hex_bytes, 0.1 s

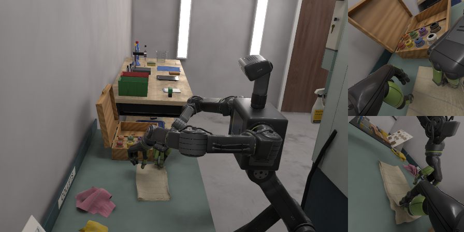R -18 761 1354, -19 95 -24, -56 -31 -77, 0, tips 14 41 125, 24 46 124, 6 53 125, -10 43 56, -22 42 51. L -115 730 1296, -1 100 0, 75 1 -66, 32, tips 15 -23 124, 24 -70 126, 7 -70 125, -10 -40 66, -21 -40 60. Base. Camera 792, 2 35 94, 100 -7 0

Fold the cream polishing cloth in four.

8027FD7F87E77FB806FFF800800800800800800800800800800800800800800800800800800800800800AAA800800800800800800800800800800800800800800800800800800
